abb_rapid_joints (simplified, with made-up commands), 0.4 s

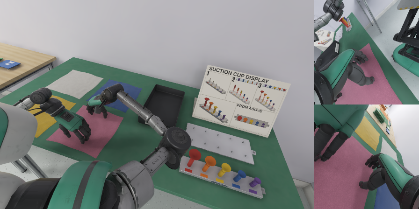R joints 84 49 -69 104 87 -60 -21, 547 -84 23, 10 -1 -99, 35 94 3, 59, tips 14 10 124, 21 84 125, 4 84 125, -12 85 121, -27 87 109. L joints 65 27 -50 111 87 -89 -39, 396 -24 22, -1 -2 -100, 35 94 -2, 60, tips 15 -9 124, 21 -84 126, 4 -85 125, -12 -85 122, -27 -87 110. Torso joints 162. Base. Camera -13 -300 619, 74 -11 -67, -4 -99 11
T_ROB_R: MoveAbsJ [84.4,49.1,-69.4,104.0,87.0,-60.2,-21.0], v10, fine, tool0;
T_ROB_R: g_MoveTo 59.3;
T_ROB_R: Set_thumb [14.4,9.8,124.1];
T_ROB_R: Set_index [21.1,84.1,125.4];
T_ROB_R: Set_middle [4.3,84.3,125.1];
T_ROB_R: Set_ring [-12.3,85.3,121.4];
T_ROB_R: Set_little [-27.4,86.6,108.9];
T_ROB_L: MoveAbsJ [64.5,26.5,-50.2,111.2,87.5,-88.9,-39.0], v10, fine, tool0;
T_ROB_L: g_MoveTo 60.0;
T_ROB_L: Set_thumb [15.2,-9.4,124.3];
T_ROB_L: Set_index [20.9,-84.3,125.6];
T_ROB_L: Set_middle [4.1,-84.6,125.4];
T_ROB_L: Set_ring [-12.4,-85.2,121.6];
T_ROB_L: Set_little [-27.1,-86.7,109.5];
Set_torso [162.0];
Set_base [0.0,0.0,0.0];

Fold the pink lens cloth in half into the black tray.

T_ROB_R: MoveAbsJ [83.8,49.1,-69.6,103.8,86.6,-59.7,-21.3], v20, fine, tool0;
T_ROB_R: g_MoveTo 59.9;
T_ROB_R: Set_thumb [14.6,9.6,124.1];
T_ROB_R: Set_index [21.1,84.6,125.0];
T_ROB_R: Set_middle [4.2,83.5,124.9];
T_ROB_R: Set_ring [-12.4,85.1,121.4];
T_ROB_R: Set_little [-27.4,87.2,109.1];
T_ROB_L: MoveAbsJ [64.1,26.5,-50.6,111.0,87.0,-88.5,-39.4], v20, fine, tool0;
T_ROB_L: g_MoveTo 59.6;
T_ROB_L: Set_thumb [15.3,-9.1,124.3];
T_ROB_L: Set_index [20.9,-84.6,125.6];
T_ROB_L: Set_middle [4.1,-84.8,125.3];
T_ROB_L: Set_ring [-12.4,-85.0,121.6];
Set_base [-0.2,0.0,0.0];
